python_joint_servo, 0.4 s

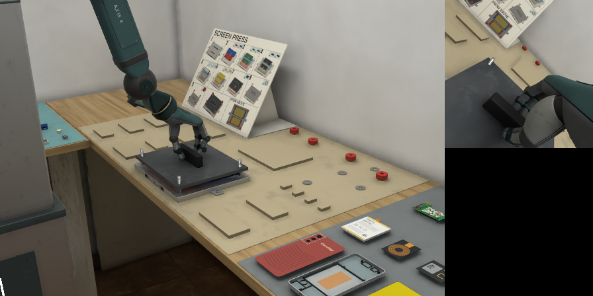R joints 91 42 122 -23 -2, 64 -510 60, -2 -3 -100, 0 -100 3, 28, tips 15 25 124, 24 68 125, 6 69 125. Torso joints 689. Base. Camera -1077 77 568, 80 -48 -36, -53 -85 -3
arm.servo_j([1.591, 0.740, 2.124, -0.402, -0.027])
arm.gripper.move(0.028)
arm.move_thumb(0.015, 0.025, 0.124)
arm.move_index(0.024, 0.068, 0.125)
arm.move_middle(0.006, 0.069, 0.125)
torso.move(0.689)
base.move(0.000, 0.000, 0.000)

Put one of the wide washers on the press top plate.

arm.servo_j([1.591, 0.651, 2.148, -0.331, -0.021])
arm.gripper.move(0.029)
arm.move_thumb(0.015, 0.024, 0.124)
arm.move_middle(0.007, 0.068, 0.125)
